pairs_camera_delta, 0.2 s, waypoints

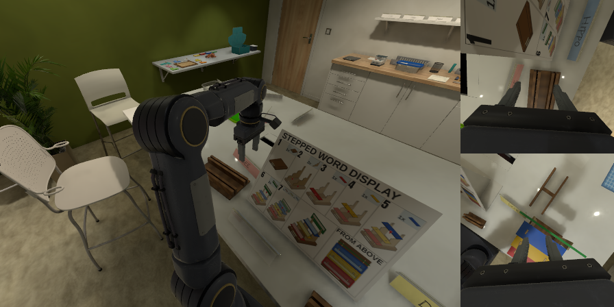R 614 271 109, 6 53 84, 98 12 -14, 34. L 66 -4 676, 3 78 62, -66 48 -58, 68. Base. Head 51 40. Camera 616, 0 -76 -65

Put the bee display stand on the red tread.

R: position x=+0 y=+0 z=+0 | L: position x=+0 y=-9 z=+60 rotation rx=+1.0 ry=+5.4 rz=+5.3 | base forward=+0 left=+0 turn_left=+0.0
